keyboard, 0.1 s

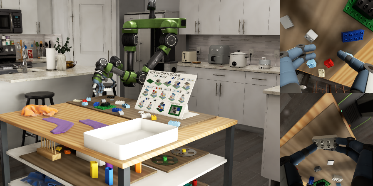R -269 454 2778, 0 100 0, 97 0 25, 44, tips 0 -31 130, 12 30 131, -12 30 131. L -318 458 2514, 0 100 2, -36 2 -93, 50, tips 0 34 131, 12 -33 132, -12 -33 131. Base. Camera 1410, 0 18 98, 100 0 0

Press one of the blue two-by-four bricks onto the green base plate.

R> s1 x15 L> d1 s17 q3
